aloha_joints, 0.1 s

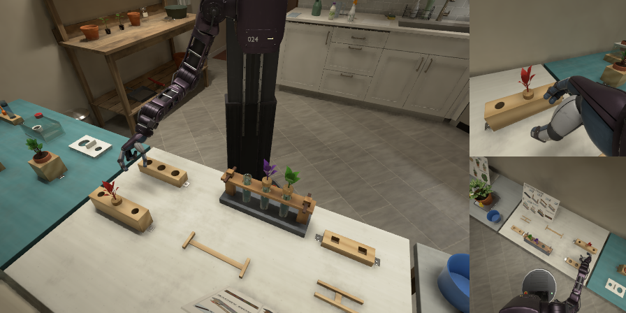R joints -15 22 26 95 9 -42 75, 395 -467 143, 60 15 -79, 24 -97 0, 50, tips 12 8 105, 20 71 105, 6 71 105, -9 34 55, -18 33 50. Torso joints 867. Base. Camera 1035 -156 724, -75 5 -66, 7 100 0
[-0.267, 0.388, 0.459, 1.663, 0.153, -0.729, 1.309, 0.62, 0.012, 0.008, 0.105, 0.020, 0.071, 0.105, 0.006, 0.071, 0.105, -0.009, 0.034, 0.055, -0.018, 0.033, 0.050, 0.867, 0.000, 0.000, 0.000]

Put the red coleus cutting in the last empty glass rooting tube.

[-0.073, 0.342, 0.500, 1.447, -0.011, -0.711, 1.363, 0.62, 0.012, 0.008, 0.105, 0.020, 0.071, 0.105, 0.006, 0.071, 0.105, -0.009, 0.034, 0.055, -0.017, 0.033, 0.049, 0.867, 0.000, 0.000, 0.000]
